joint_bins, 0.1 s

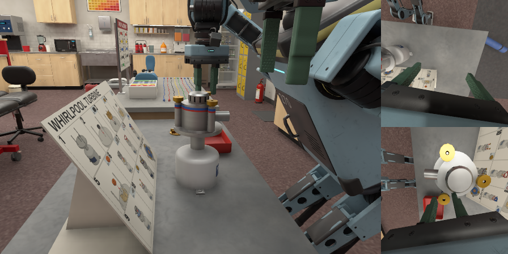R joints 157 3 -101 100 125 -77 154, 379 62 252, -1 1 -100, 91 42 0, 35. L joints 60 121 1 122 130 -100 28, 295 417 348, 0 0 -100, 0 100 0, 110. Torso joints 349. Base. Camera 398 741 375, 3 -95 -32, -100 -4 1

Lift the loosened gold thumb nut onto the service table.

128 128 128 128 128 128 128 81 127 128 128 128 128 128 128 255 128 128 128 128
